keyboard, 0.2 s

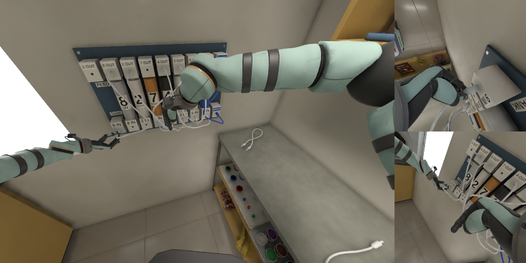R -92 257 335, -19 97 -14, -60 0 80, 0, tips 9 54 92, 20 17 88, 5 40 53. L -398 421 496, 56 -25 79, -31 -95 -7, 0, tips 10 -32 103, 17 -47 106, 4 -41 104. Base. Head 4 38. Camera 1503, 0 63 77, 100 0 0

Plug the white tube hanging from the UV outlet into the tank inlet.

R> a1 w1 thumb -3 -14 8 index -3 15 10 middle 0 3 -2 L> a1 r1 w1
